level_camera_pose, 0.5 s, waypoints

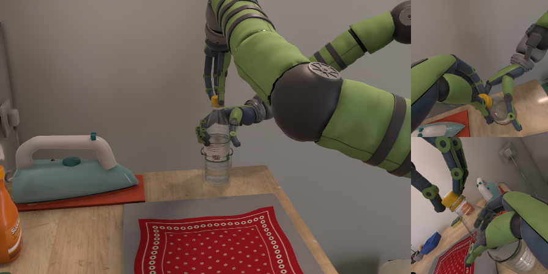R 43 411 993, -22 26 -94, -97 0 23, 55, tips 15 3 146, 24 73 144, 6 73 145. L 35 311 1019, 2 100 -7, 29 -7 -95, 27, tips 14 -22 147, 23 -64 143, 6 -64 144. Camera 543, 0 38 93, 100 -1 0
R511603498478526406403500523055t500500500i500500500m500500500 L509578505502600493529493405027t500500500i500500500m500500500

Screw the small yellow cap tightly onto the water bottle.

R511603498478526406403500523040t501508501i498488498m500495499 L509578505502600493529493405012t501483500i499508497m500507498
